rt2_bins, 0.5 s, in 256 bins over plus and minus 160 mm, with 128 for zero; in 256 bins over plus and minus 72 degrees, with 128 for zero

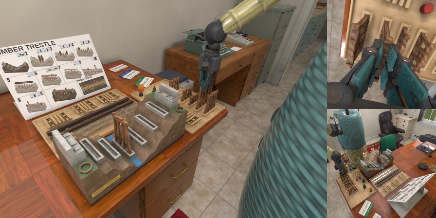R 597 -278 126, 0 0 -100, 98 18 0, 9. Base. Camera 111 330 525, 64 -50 -58, -59 -81 4

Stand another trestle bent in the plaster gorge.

0 128 128 144 128 128 128 243 128 128 128
